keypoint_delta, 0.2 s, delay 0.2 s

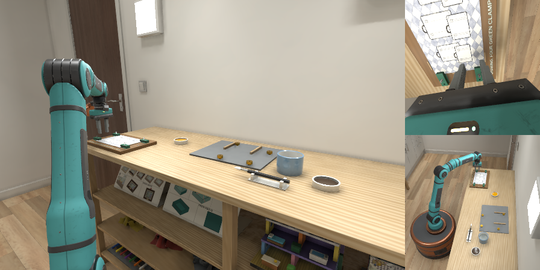R -560 264 1254, 0 100 0, -57 0 -82, 32. Base. Camera 1180, 0 23 97, 100 2 0

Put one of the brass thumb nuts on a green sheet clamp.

R605497449495500502507500495 B500500500
